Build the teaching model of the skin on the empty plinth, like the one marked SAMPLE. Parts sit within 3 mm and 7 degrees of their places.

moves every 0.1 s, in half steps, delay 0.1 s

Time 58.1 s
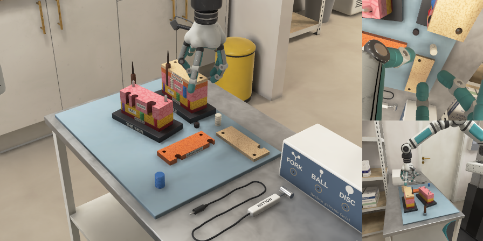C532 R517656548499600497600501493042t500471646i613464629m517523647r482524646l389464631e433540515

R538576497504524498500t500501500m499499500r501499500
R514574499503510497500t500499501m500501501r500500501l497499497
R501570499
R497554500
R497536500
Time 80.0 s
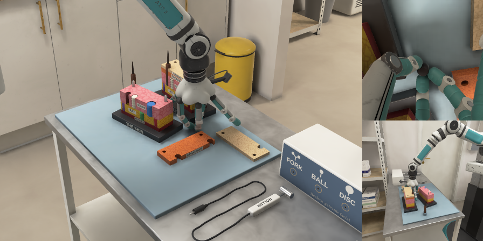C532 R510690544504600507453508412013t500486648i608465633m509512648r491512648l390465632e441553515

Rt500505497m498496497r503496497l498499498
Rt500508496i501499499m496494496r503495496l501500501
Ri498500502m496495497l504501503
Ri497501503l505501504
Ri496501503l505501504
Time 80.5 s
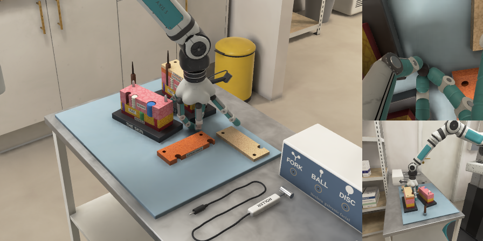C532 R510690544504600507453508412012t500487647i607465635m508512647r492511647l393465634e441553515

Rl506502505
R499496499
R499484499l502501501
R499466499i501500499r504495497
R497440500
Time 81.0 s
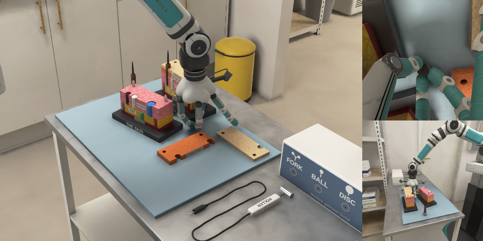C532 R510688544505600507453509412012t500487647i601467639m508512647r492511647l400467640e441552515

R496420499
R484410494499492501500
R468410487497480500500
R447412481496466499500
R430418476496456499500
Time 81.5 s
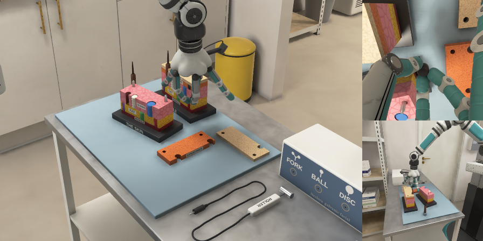C532 R505666543504600507462508408012t500487647i598468641m508512647r492511647l402468642e433538512

R421448474496452499500
R422484472497452497500
R431516475497456497500
R441534479497462497500
R464536486499478499500m498494497
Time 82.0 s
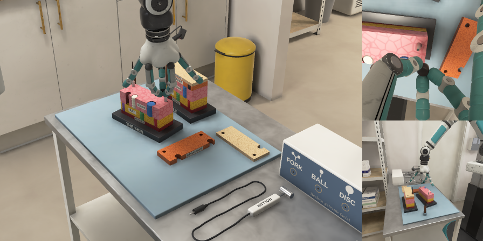C532 R485660536505600505505505400012t500487647i598468641m508512647r492511647l403468642e419522508

R484528494499492501500
R496516496
R499504499500500500500
hold
hold
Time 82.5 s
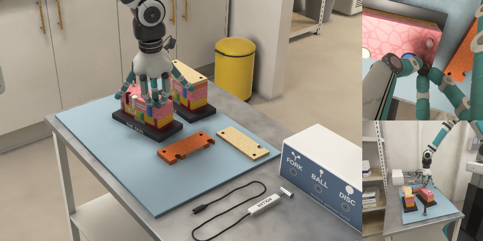C532 R482665535505600505512504401012t500487647i598468641m509512647r492511647l403468642e420523508

R500500497501500499500
R500502497
R499506499
R499508499
hold
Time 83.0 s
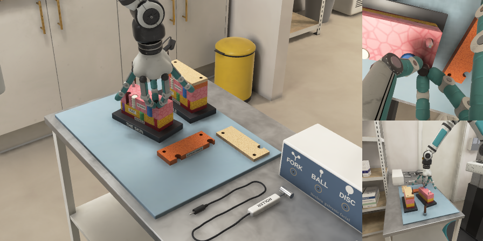C532 R482666535505600505512505401012t500487647i598468641m509512647r492511647l403468642e420523508

hold
hold
Rt500503498i502499499m498498499r502498499l498499498
Rt500501500i501500500m499500500r500499500l499500500
Rt500499500m501500500r500501500
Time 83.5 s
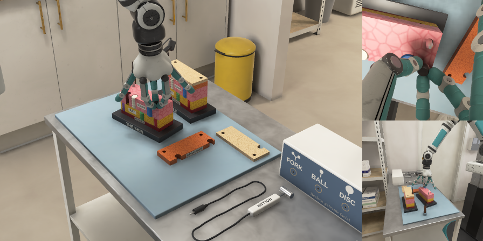C532 R482667535505600505512505401012t500486647i598468641m509512647r492512647l404469642e421524508

Rm501500500r500501500
Rt500499499m501501499r499501499
Rt500498499i502499499
Rt500494500i503499498m503504500r497504500l499499499
Ri507498495m503504500r497504500l492497494
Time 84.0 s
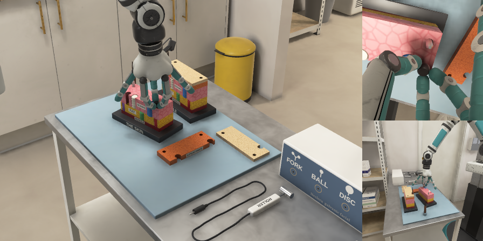C532 R482667535505600505512505401016t500484647i598468641m510513646r491513646l402468641e421524508

Rt500497500i507498495m502503500l490497493
Ri510497491l491497493
Rl494498495
Ri507498494
Rl496499496
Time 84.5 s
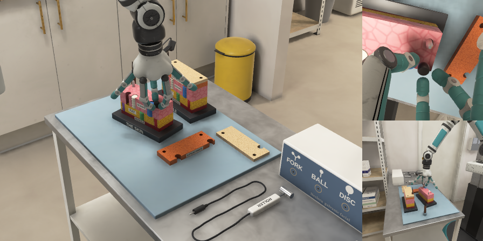C532 R482667535505600505512505401025t500480647i606466635m512517646r488517647l392465633e421524508

Ri506498495l496499496
hold
R499494499t500497500i503499497m502503500r498503500l498499498
R499488499t500493500m504505500r496505500
R504480493500496500500t500490500m505508500r494508500
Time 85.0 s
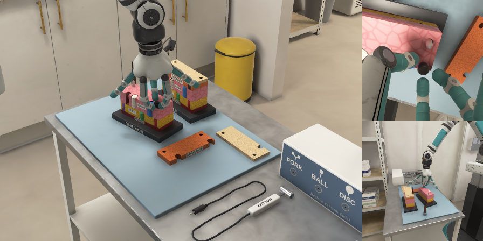C532 R482666535505600505512505401028t500478647i612464630m513518646r487518647l391465633e421524508

R512472487500490500500t500489500m506509500r493509500l496499496
R522468479499482501500t500489500m507510500r493510500
R530466470497476503500t500489500m507510500r493510500
R534468466497472503500t500489500m507510500r493510500
R537474463496470502500t500489500m507509500r493509500
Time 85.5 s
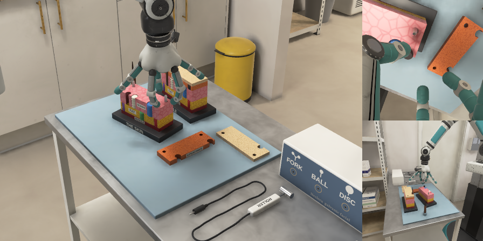C532 R488658530503600505527504404061t500461647i613464629m522531646r478531646l391465632e420522505

R535488464496470502500t500490500m506508500r493508500
R535508464496470502500
R535526464496472502500
R534540466497472500500r499502500
R528544472497476500500m501501500
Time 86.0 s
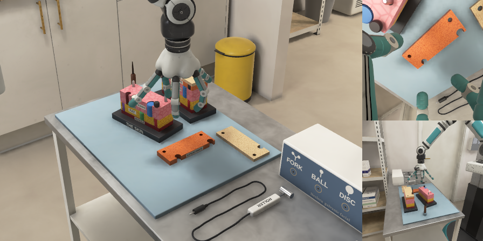C532 R498660520500600502553501415084t500449647i613464629m529540646r470540646l391465632e425526502

R518544481497484500500
R508544488499492499500
R501544496
R497544497
R497542500
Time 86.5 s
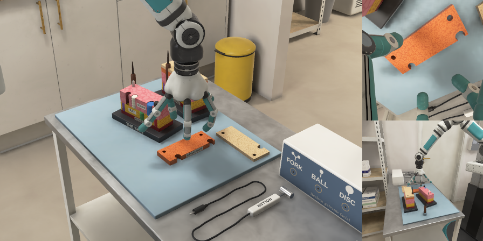C532 R502673516500600500561500421085t500449647i613464629m530541646r470541646l391465632e434535501

R497540500
R497536500
R499528499
R499518499
R499508499
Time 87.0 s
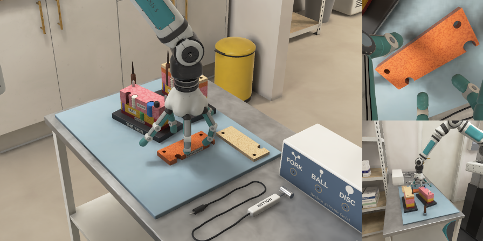C532 R502683516500600500561500421085t500449647i613464629m530541646r470541646l391465632e438542502

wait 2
R497498500
hold
R496502499t500504500m498497500r502497500
R496508499t500505500m497496500r503496500
R496516499500498500500t500505500
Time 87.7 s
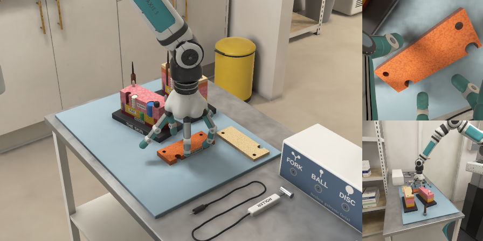C532 R502685516500600500561500421082t500451647i613464629m529540646r471540647l391465632e439543502

R497524500t500506500m497496500r503496500
R500522500t500506500m497496500r503496500
R499514499t500506500m497496500r503496500
Rt500506500m497496500r503496500
R496500499t500506500m497496500r503496500
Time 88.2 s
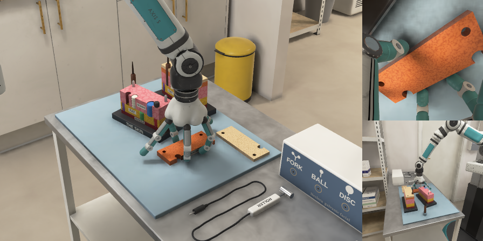C532 R502690516500600500562500421066t500460647i613464629m525534646r475534647l391465632e441546503

Rt500501500m497496500r503496500
Rm501500500r503496500
Rt500509497i498500502m496495498r504494498l498499498
Rt500518493i494501505m492489495r508489495l501500500
Rt500524490i494502505m488484493r511484493l504501503
Ri494502505m490484493l505502504
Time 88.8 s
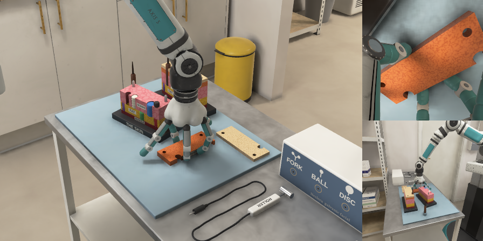C532 R502690516500600500562500421058t500464646i610464632m522531646r478531646l393465634e441546503

R500490500i494502505r510484493l504501503
R499472499i494502505m491483494
R497446500i494502504l501500500
R497422500500502500500i494502504
R488408510500516500500i494502504
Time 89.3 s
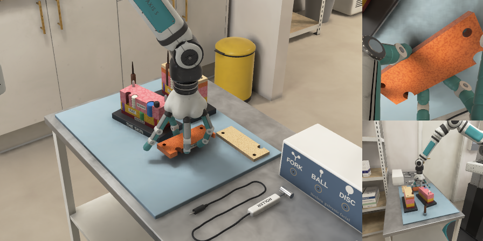C532 R502682516500600500562500421057t500465646i600467639m521531646r479531646l402468641e439542502

R470406530500538500500i494502504m491483493r509483493l497499498
R454412550500558500500
R443424562500572500500
R439438567500580500500
R439462567500582500500
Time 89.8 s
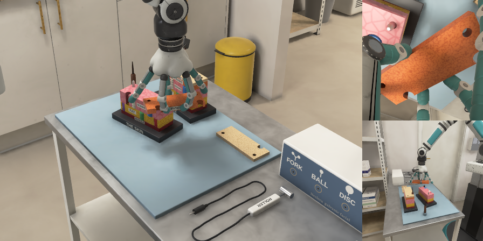C532 R491660528501600500518500402057t500465646i594469643m521531646r479531646l402468642e424526505

R439482567501582501500
R439498567501584501500
R441506565501584501500
R453512552501566501500m492482493
R470516530500540500500
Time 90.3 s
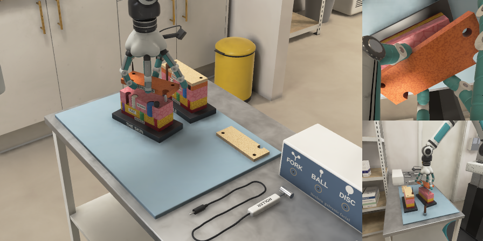C532 R476658547500600500444500417057t500465646i594469643m521531646r479531646l402468641e415520512

R486512512500518500500
R496504502
hold
hold
Rm492482493r508483494
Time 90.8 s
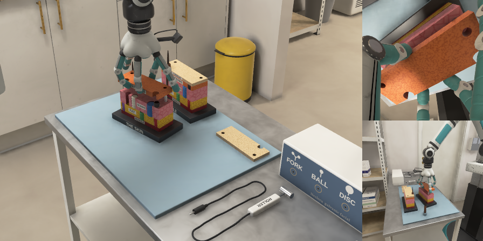C532 R473660549500600500434500425057t500465646i594469643m521531646r479531646l402468641e414521515

hold
R500498500
R501500501500502500500
R503504503499502499500
R501508501r507482493
R499510499
R499510499
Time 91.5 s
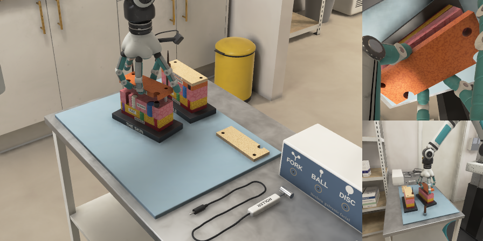C532 R474661550501600499433500425057t500465646i594469643m522531646r479531646l402468641e415522516

R499512499
R499516499
R499518499
R499516499
R499508499
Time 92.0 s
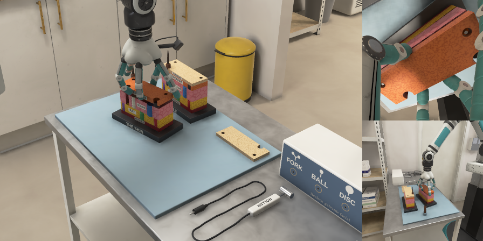C532 R474666550501600499434500425057t500465646i594469643m521531646r478531646l402468641e417525517

R499502499
Rm493482493
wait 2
Rt500515494m495487495r505487495l499500499
Rt500505499m499496499r502496499
Rt500499500m500501500r500501500l499500500
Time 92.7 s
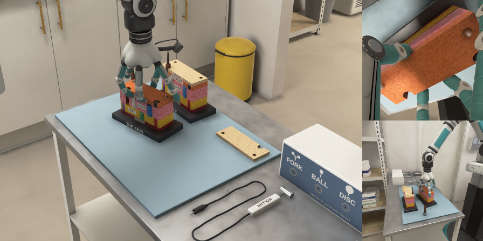C532 R473667550501600499434500425057t500464646i594469643m521531646r478531646l403468642e418525518

hold
R500500497m501500500r499500500
Rt500500499m501500500r499500500
Rt500497500m503502500r498502500l500499500
Rt500492500i507498495m505505500r495505500l494498496
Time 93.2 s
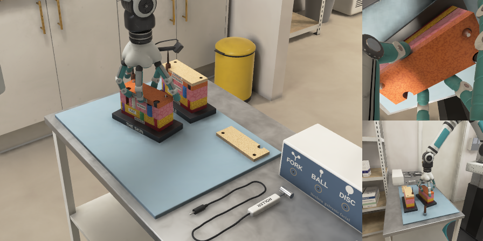C532 R474667550501600499434500425062t500462646i594469643m522533646r477533646l402468641e418525518

Ri511497493l491497493
Rt500496500i514495489m502502500r498502500l490497492
Ri510496492
Ri504498496l493498494
Ri504499496l493498494
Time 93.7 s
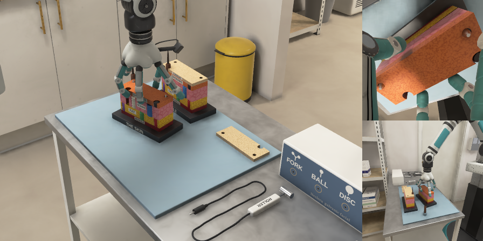C532 R474667550501600499434500425074t500455647i606465635m526537646r473537646l394465635e418525518

Rl493498494
Rl496499496
R499494499t500498500m501502500r499502500l498499498
R501482499t500494500m504505500r497505500l498499498
R508466494500502500500t500491500m505507500r495507500l497499497
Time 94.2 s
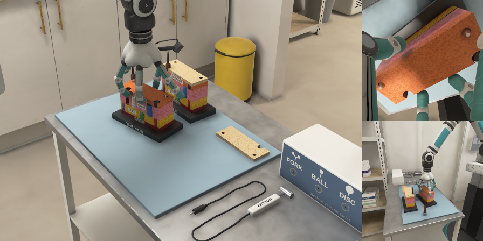C532 R474667550501600499434500425076t500454647i606466635m527537646r473537646l389464631e418525518

R529448483500504500500t500489500m507509500r493509500
R554434471500506500500t500489500m507509500r493509500l499500499
R580430457500508500500t500489500m507509500r493510500
R598436449500510500500t500489500m507509500r493510500
R606458446500510500500t500492500m505508500l498499498
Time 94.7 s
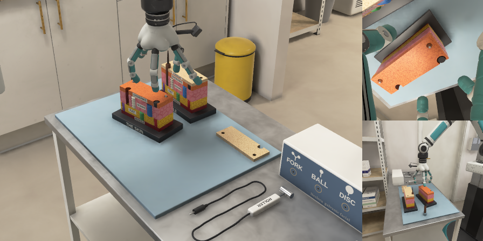C532 R488651543501600499430500429108t500437647i606466635m536550647r464550647l389464631e417522511

R609490445500510500500t500495500
R609532443500512500500
R608564444500512500500m501501500r499501500
R605578444501510499500
R598580449501510499500
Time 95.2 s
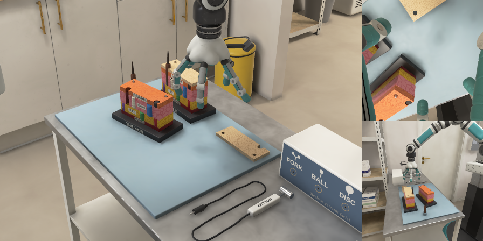C532 R518657528499600500423499437122t500431647i606466635m541556647r460556647l387463629e434536506

R577582460500508497500
R553582472500506497500
R525578488
R506570497
R497550500
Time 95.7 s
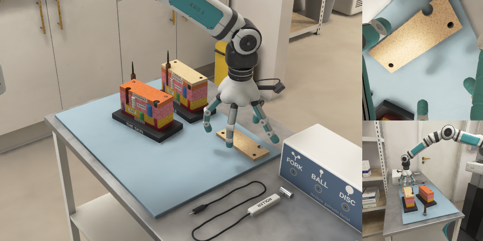C532 R534679519499600500419499441122t500431647i606466635m541556647r459556647l387463629e448562503

R497530500
R497512500
R497502500
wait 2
R496504502
R496510502
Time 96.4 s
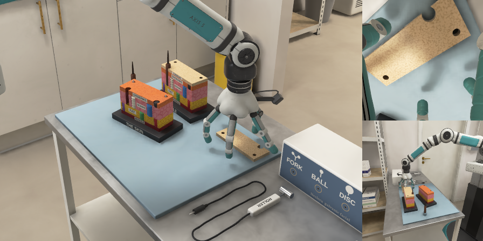C532 R534685519500600500419500441122t500431647i606466635m541556647r459556647l387463629e450567503

R496516502
R497518500
R499514501
R500506500
R497502500
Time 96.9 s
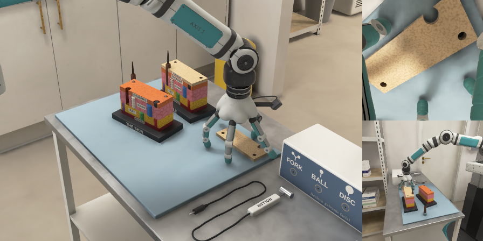C532 R534690520500600500419500441122t500431647i606466635m541556647r459556647l387463629e451570503

R496500499
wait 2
Ri502499498l497499497
Ri499501501l509503508
Ri491503507
Ri489504508l510504509
Ri489504507l511504508
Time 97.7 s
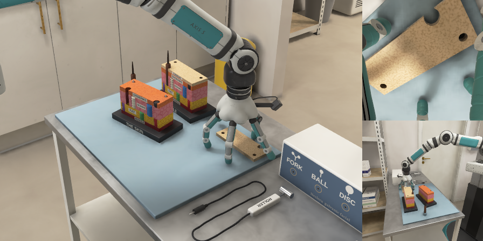C532 R534690520500600500419500441122t500431647i600468640m541556647r459556647l393465635e451571503

Ri488504507l511504508
Ri488504506l511503507
Ri488504506l512504507
Ri488504505l512504506
Ri487503505l512504506
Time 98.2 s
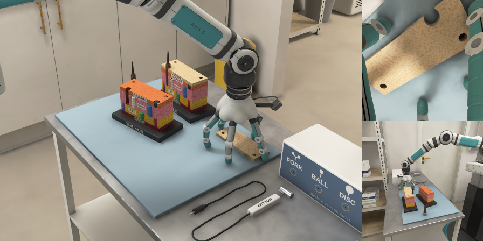C532 R534690520500600500419500441122t500431647i585473649m541556647r459556647l410471646e451571503

Rl512504505
Rl513504505
hold
Rl510503504
hold
Rl509502503
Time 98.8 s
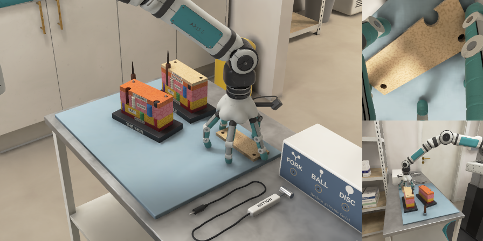C532 R534690520501600500419501441123t500430647i582474650m541556647r459556647l417473650e451570503

hold
hold
hold
hold
hold
R496486499
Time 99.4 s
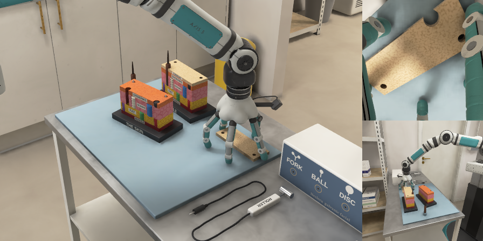C532 R534690520501600500419501441123t500430647i582474650m541556647r459556647l417473650e451570503

R493466499500496500500
R487436505500486500500
R481414509500472500500
R471406517500452500500
R460408523500434500500
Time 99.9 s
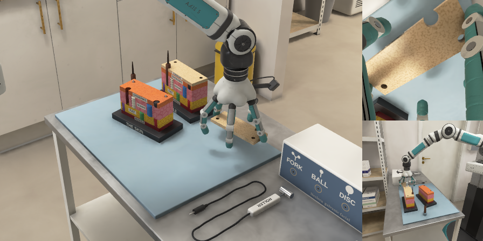C532 R531676521501600500430501429123t500430647i582474650m541556647r459556647l418474650e448560503

R449412529500418500500
R442422534499404501500
R439446537499396501500
R438472535500394503500
R438490535501394501500
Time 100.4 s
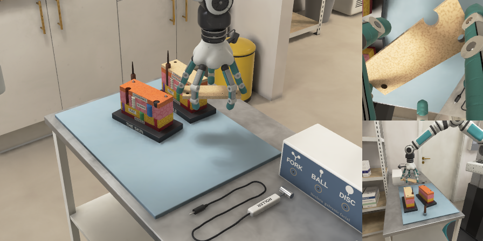C532 R517657530501600500508500400123t500430647i581474650m541556647r459556647l417474650e436539506

R437496537501394501500
R437498537500394500500
R437498537500392500500
R438496535500392500500
R438496535501394501500
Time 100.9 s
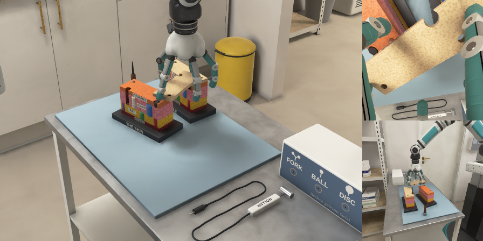C532 R500656541500600500589500455123t500430647i581474650m541556647r459556647l418474650e427530511

R437498537500394503500
R439498537499396501500
R445498534500404500500
R450498528501414501500
R460504520501432501500
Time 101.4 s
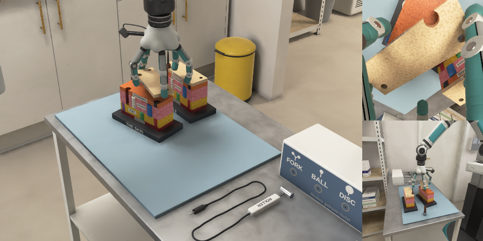C532 R484656551500600500588500548123t500430647i581474650m541556647r459556647l418474650e419525515

R472510515500450500500
R481514509500470500500
R490516505500486500500
R497510500
R499502499
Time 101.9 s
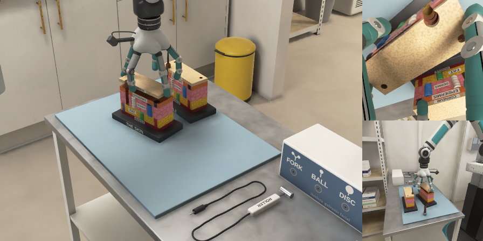C532 R479660554500600500566500575123t500430647i581474650m541556647r459556647l418474650e417524517

hold
hold
R498500496
R498504496503500500500
R498508496
R500508497
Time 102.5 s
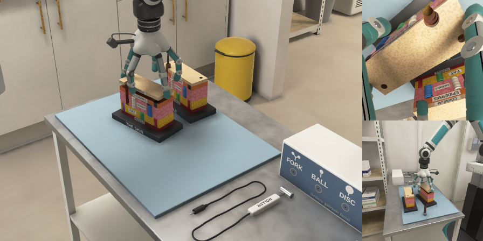C532 R479661554500600501567499575123t500430647i581474650m541556647r459556647l418474650e418525517

R499510499
R499510499
hold
hold
hold
Rt500496500i510495495l487494493
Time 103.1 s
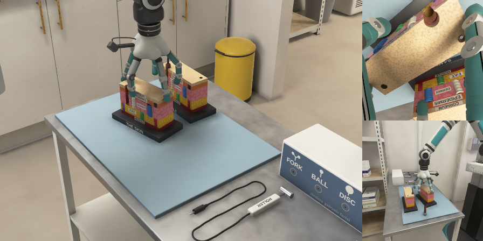C532 R479663554500600501567499575123t500430647i581474650m541556647r459556647l417474650e419526518

Rt500499500i531489479l470489479
Rl471490480
hold
Rt500501500
Rt500499500
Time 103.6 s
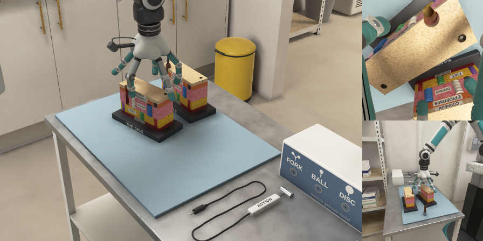C532 R479663554500600501567499575124t500429647i609465633m541556647r459556647l388464630e419526518

Rt500495500m499499500r501499500
Rt500502500i501500499m496494500r504494500l502501502
R499496499t500502500i503499497m498498500r502498500l500500499
R499492499t500507500m497496500r503496500
R497486500t500508500m497495500r504495500
R494480503t500510500m495492500r506492500l499499499
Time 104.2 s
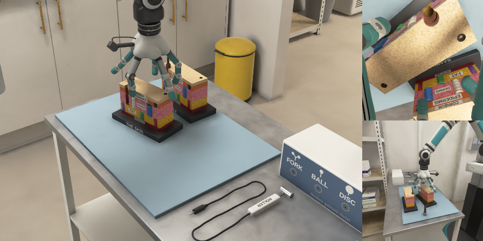C532 R479663554500600501567499575117t500431647i610464632m538553647r462553647l389464630e419526518

R493474510t500510500m494491500r506491500
R491472516t500508500m493491500r507491500
R488470525t500506500m493491500r507491500
R486470530t500506500m493491500r507491500
R485470535t500508500m493491500r507491500
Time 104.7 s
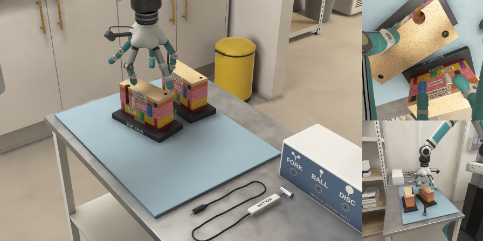C532 R477656558500600501567499575088t500445647i611464631m530541647r471540647l387463629e415523518

R480472536500502500500t500510500m493490500r507490500
R482472538t500511500m493491500r506491500
R482472538t500511500m497496500r503496500
R482478538t500511500m497496500r502497500
R482486538t500502499m498497499r502497499
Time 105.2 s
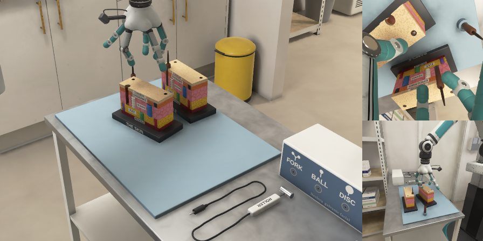C532 R472649568500600501567499574057t500459647i611464631m520528647r480528647l388463629e410521520

R481498539500502500500t500505498i499500500m495493498r505494498l502501502
R482510538t500503500i502500498m500499500r501499500l500501500
R482518538t500502500m500499500r500499500
R482520538t500505499i502500498m498497499r502497499l502501502
R482520538500500500500t500501501i504499496m501502501r499502501l499499500
